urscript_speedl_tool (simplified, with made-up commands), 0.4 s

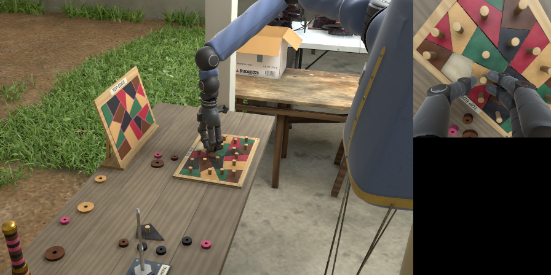R 7 929 1631, -1 100 1, 48 1 -88, 18, tips 0 -21 177, 15 20 178, -15 19 178. Base. Camera 966, 0 48 88, 100 0 0

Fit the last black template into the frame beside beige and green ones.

speedl(in_tool([0.001, 0.001, -0.025, 0.00, 0.00, 0.00]), a=5)
rq_move(224)
set_thumb([0.000, 0.000, 0.000])
set_index([0.000, 0.000, 0.000])
set_middle([0.000, 0.000, 0.000])
set_base([0.000, 0.000, 0.000])
